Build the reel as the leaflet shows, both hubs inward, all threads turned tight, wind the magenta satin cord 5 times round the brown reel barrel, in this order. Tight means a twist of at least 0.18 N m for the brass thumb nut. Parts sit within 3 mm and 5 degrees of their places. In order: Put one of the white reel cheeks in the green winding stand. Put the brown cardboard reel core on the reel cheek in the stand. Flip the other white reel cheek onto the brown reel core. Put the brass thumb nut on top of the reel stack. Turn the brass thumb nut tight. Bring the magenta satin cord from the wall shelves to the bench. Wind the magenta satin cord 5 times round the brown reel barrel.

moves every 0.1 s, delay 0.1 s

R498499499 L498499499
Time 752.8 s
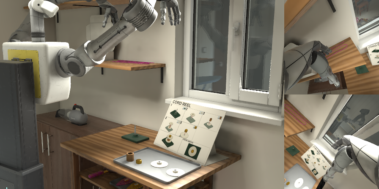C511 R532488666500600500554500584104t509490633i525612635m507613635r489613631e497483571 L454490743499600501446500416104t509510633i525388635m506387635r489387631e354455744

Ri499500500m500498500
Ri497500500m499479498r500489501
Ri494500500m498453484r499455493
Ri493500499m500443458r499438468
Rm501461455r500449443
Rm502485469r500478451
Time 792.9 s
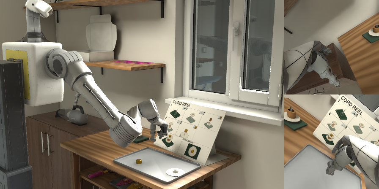C511 R522644666496600506567498574020t515525622i517576624m507547580r489543571e481595559 L403614771501600500438500421104t509510633i525388635m506387635r489387631e325507778

R518512450500502500500e493479464
R518512450500502500500
R518512450500502500500
R518512450500502499500
R518513449500502499500
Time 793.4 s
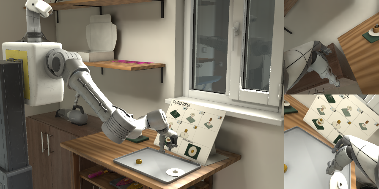C511 R533650639496600507569498572020t516525622i517576624m507547580r489543571e476584540 L403614771501600500438500421104t509510633i525388635m506387635r489387631e325507778

R517512451500502500500
R517511454500502500500
R513509464500502500500
R509506474
R504503486
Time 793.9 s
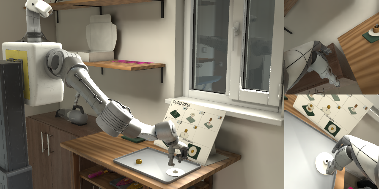C511 R541656619496600507572498570020t516525622i517576624m507547580r489543571e474576532 L403614771500600500438501421104t509510633i525388635m506387635r489387631e325507778

R501500494
hold
hold
hold
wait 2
R498499501
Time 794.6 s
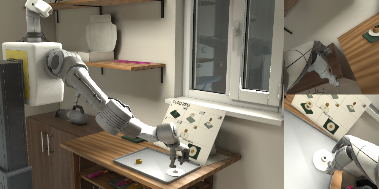C511 R542657616496600507572498570020t516525622i517576624m507547580r489543571e474574531 L403614771500600500438500421104t509510633i525388635m506387635r489387631e325507778

hold
hold
R495506505
R491513508500500499500
R492516507
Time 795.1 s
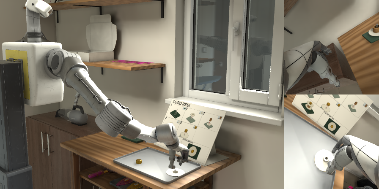C511 R540660618496600507572498570020t516525622i517576624m507547580r489543571e473578533 L403614771500600500438500421104t509510633i525388635m506387635r489387631e325507778

R495515504
R498511501
R499506500
R499502500
hold
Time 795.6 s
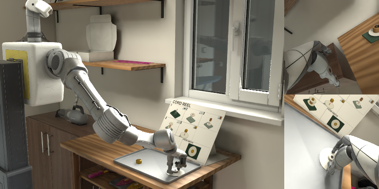C511 R539665619497600507572498570020t516525622i517576624m507547580r489543571e471582535 L403614771500600500438500421104t509510633i525388635m506387635r489387631e325507778

hold
hold
R499500499
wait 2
Rt500503500i500496500
Rt501505500i501495500
R499501500i501495500
Rt501505500i501495500
R499500500i500495500
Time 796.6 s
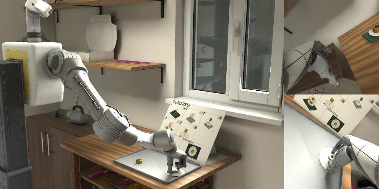C511 R539665619497600507572497570014t516529622i518572624m507547580r489543571e471583535 L403614771500600500438500421104t509510633i525388635m506387635r489387631e325507778

Rt501504500i499500500
Rt500502499i500498499
Rt500503499i501497499m500500497r500500497
Ri501496499
Rm500500496r500500497
Rm500500497r500500497
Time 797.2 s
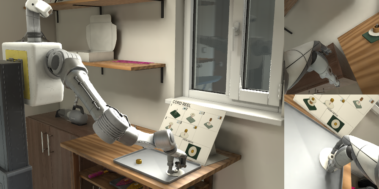C511 R539665619497600507572497570011t517531622i518570623m507547577r489543568e471583535 L403614771500600500438500421104t509510633i525388635m506387635r489387631e325507778

Rt500503499m500500497r500500497
Rm500500497r500501497
hold
Lr500509501
Lr499540495
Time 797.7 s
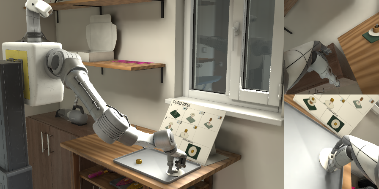C511 R539665619497600507572497570011t517532622i518570623m507547573r489544564e471583535 L403614771500600500438500421104t509510633i525388635m506387635r489387631e325507778

Li501500500r500565467
Lr500553446
Lr502524453
Lr501504477
Lr501501493
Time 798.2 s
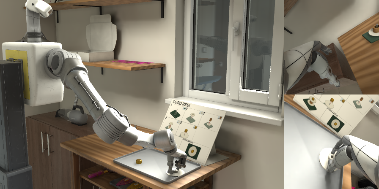C511 R539665619497600507572497570011t517532622i518570623m507547572r489544564e471583535 L403614771500600500438500421104t509510633i526388635m506387635r489457576e325507778

Lr500500495
R499498499 L501499498499500499500
R499494499 L504499494496500498500
R499487500t500502500r500501499 L508499490492501496500
R499481501t500502500r500501500 L511499486489501494500
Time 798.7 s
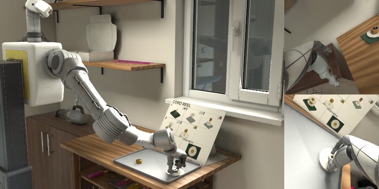C511 R539664619497600507572498570011t517532622i518570623m507547572r489544564e471582534 L404614769502600496438498421104t509510633i526388635m506387635r489457571e325507778

R494476505502499500500t500502500r500500501 L514499484486501492500
R488472511506498501500i500498499m500500501 L516499482485501491500
R480473519511497501500 L516499481485501491500
R472477527515495501500 L516500480485501491500
R467480532517494501500 L517500481484502491500e506505502
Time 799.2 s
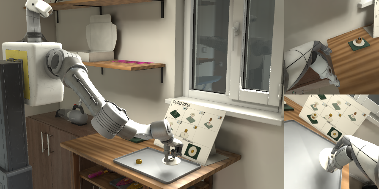C511 R531650628495598521568488572011t516531622i518570623m507547573r489545565e469577529 L415613758517593468435486425104t509510633i526388635m506387635r489457571e324510778

R466481533518494502500 L517499481484502491500e508505502
R466482534519494502500t500503499i500497499 L517499481484501491500e509507502
R466483534519494502500t500504499 L517501480484501491500e510508503
R466483533519494501500t500504499i501496499m500500499r500500499 L517501480485501491500e513510503
R466482533519494501500t500504499 L517500481485501491500
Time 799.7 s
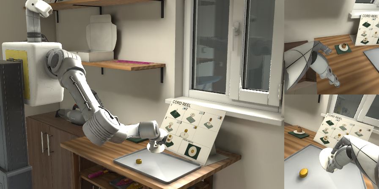C511 R513640647489585551561465571011t517531622i518570623m507547573r489545565e462584529 L425613746529577443430476432104t509510633i526388635m506387635r489457571e330514780

R466482534519493502500t500504499 L517501480484501491500
R467483534518493502500 L518500480484501491500
R467484534518494502500 L518501480485501491500
R467483534519494502500 L518501480485501491500
R466483534519494501500 L517501480485501491500
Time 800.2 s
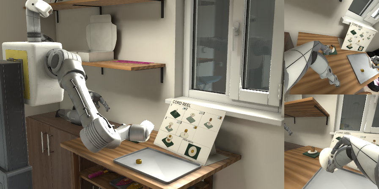C511 R494630667479563575555444562011t517531622i518569623m507547572r489545564e459593535 L436612735538552423425470442104t509510633i526388635m506387635r489457571e342519781

R466483534518494501500 L517501479485501491500
R466483535518493502500 L517502479485501491500
R467484535518493502500 L517502480485500492500
R467484535519493501500 L518502479484500492500
R467483535519494501500 L518501478484501491500
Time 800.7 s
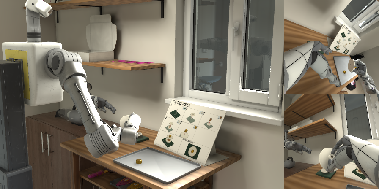C511 R478621684469538587550428548011t517531622i518569623m507547572r489545564e460601545 L445612725542525413419467452104t509510633i526388635m506387635r489457571e350529781

R468484534518494502500 L517501479486501491500
R469485532516494501500t500503499i500497499 L516501480487500492500
R473487527514494501500t500504499 L513501483488500494500
R480490520510496501500t500503499 L509500488491500496500
R488493512506498501500t500503499i500498499 L505500492495500497500
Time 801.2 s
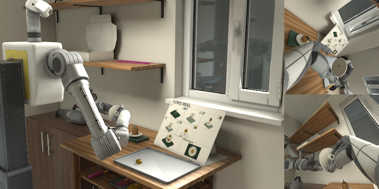C511 R461612702459508591548417529011t517531622i518569623m507547572r489545564e462612566 L454612714542496409413468462104t509510633i526388635m506387635r489457571e360547777

R495497504503499500500t500503499r500500501
Rt500503499m500500501
Rt500503500
hold
hold
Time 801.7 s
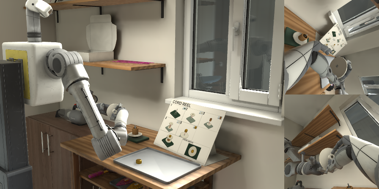C511 R460611703459506591548417527011t517531622i518570623m507547573r489545565e463613568 L455612713542493409413468462104t509510633i526388635m506387635r489457571e360548777

hold
hold
R500500499
hold
R499499499
hold
